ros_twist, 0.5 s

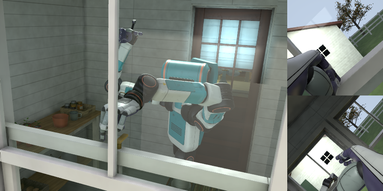R 325 -84 1815, -11 99 7, 99 10 12, 93, tips 15 -10 122, 21 103 119, 4 105 123, -13 105 119, -28 101 98. L 650 546 1569, 45 32 -84, -67 -49 -55, 0, tips 22 -45 80, 18 -45 118, 6 -36 87, -9 -31 78, -20 -32 71. Camera 844 1199 1890, -41 -87 -28, -91 42 4

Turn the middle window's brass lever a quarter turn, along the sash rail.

right_twist: {linear: {x: 0.000, y: 0.000, z: 0.000}, angular: {x: 0.00, y: 0.00, z: 0.00}}
right_gripper: {position: 0.093}
right_thumb: {thumb_x: 0.000, thumb_y: 0.000, thumb_z: 0.000}
right_index: {index_x: 0.000, index_y: 0.000, index_z: 0.000}
right_middle: {middle_x: 0.000, middle_y: 0.000, middle_z: 0.000}
right_ring: {ring_x: 0.000, ring_y: 0.000, ring_z: 0.000}
right_little: {little_x: 0.000, little_y: 0.000, little_z: 0.000}
left_twist: {linear: {x: -0.090, y: 0.021, z: 0.006}, angular: {x: -0.10, y: 0.13, z: 0.02}}
left_gripper: {position: 0.000}
left_thumb: {thumb_x: 0.000, thumb_y: 0.000, thumb_z: 0.000}
left_index: {index_x: -0.002, index_y: -0.010, index_z: 0.004}
left_middle: {middle_x: 0.000, middle_y: 0.000, middle_z: 0.000}
left_ring: {ring_x: 0.000, ring_y: 0.000, ring_z: 0.000}
left_little: {little_x: 0.000, little_y: 0.000, little_z: 0.000}
